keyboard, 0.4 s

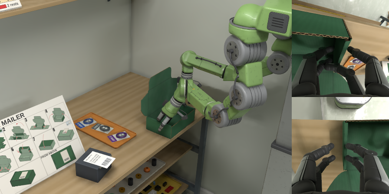R 233 1009 1838, -2 100 -1, -58 -2 -81, 28, tips 19 -23 147, 18 21 145, -18 21 145, -18 -22 146. L 94 1033 1637, -46 88 10, -43 -13 -89, 33, tips 18 25 146, 18 -25 146, -18 -31 147, -18 -30 122. Base. Camera 1091, 1 47 88, 100 -3 0

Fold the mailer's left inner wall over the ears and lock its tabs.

R> r3 z6 thumb 0 -2 0 index 0 4 1 middle 0 4 1 ring 0 -1 -1 L> r3 x1 middle 0 5 0 ring 0 19 14
